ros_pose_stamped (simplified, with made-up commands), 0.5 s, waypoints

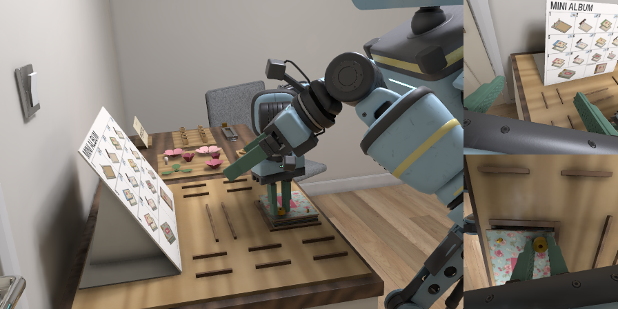R 464 47 51, 0 -1 -100, 93 36 0, 21. L 557 310 257, 77 -27 -58, -34 -94 -1, 110. Base. Camera 604 1015 482, -4 -96 -29, -100 6 -7
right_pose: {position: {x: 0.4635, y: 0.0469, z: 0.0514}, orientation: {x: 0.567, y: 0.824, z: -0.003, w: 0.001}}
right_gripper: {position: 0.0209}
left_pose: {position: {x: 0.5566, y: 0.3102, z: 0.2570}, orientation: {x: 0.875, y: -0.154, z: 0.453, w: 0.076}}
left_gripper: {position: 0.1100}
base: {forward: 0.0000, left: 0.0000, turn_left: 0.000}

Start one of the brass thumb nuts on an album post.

right_pose: {position: {x: 0.4635, y: 0.0468, z: 0.0477}, orientation: {x: 0.640, y: 0.768, z: -0.003, w: 0.001}}
right_gripper: {position: 0.0000}
base: {forward: -0.0001, left: -0.0001, turn_left: 0.000}
